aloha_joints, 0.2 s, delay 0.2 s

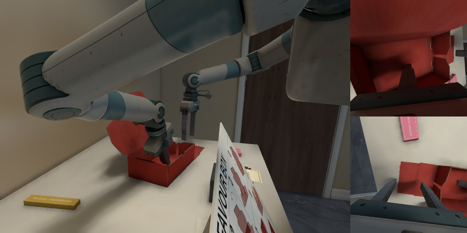R joints 67 49 -89 100 75 -74 43, 571 -287 64, -1 7 -100, -16 99 7, 85. L joints 65 23 -101 100 61 -49 93, 519 -50 15, 7 -43 -90, 13 -89 43, 0. Torso joints 815. Base. Camera 55 575 393, 55 -80 -23, -82 -57 2
[1.134, 0.400, -1.768, 1.754, 1.067, -0.857, 1.619, 0.00, 1.168, 0.861, -1.554, 1.744, 1.306, -1.288, 0.749, 0.66, 0.815, 0.000, 0.000, 0.000]

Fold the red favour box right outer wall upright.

[1.120, 0.391, -1.776, 1.729, 1.060, -0.850, 1.612, 0.00, 1.156, 0.852, -1.577, 1.713, 1.276, -1.265, 0.741, 0.66, 0.814, 0.000, 0.000, 0.000]
